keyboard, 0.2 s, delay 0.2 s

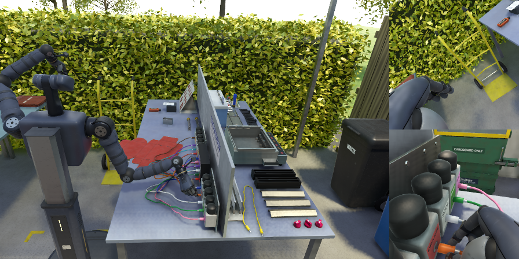R 53 1009 1160, 58 81 0, -1 1 -100, 0, tips 12 36 124, 16 58 126, 7 45 62, -10 43 56, -22 42 51. L -874 493 1691, 0 100 0, 6 0 -100, 96, tips 15 12 123, 21 -106 124, 4 -106 125, -13 -107 122, -28 -104 102. Base. Camera 1081, 2 45 89, 100 -4 0

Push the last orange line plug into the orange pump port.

R> a5 f3 s2 q1 x1 thumb -4 -25 12 index -6 27 15
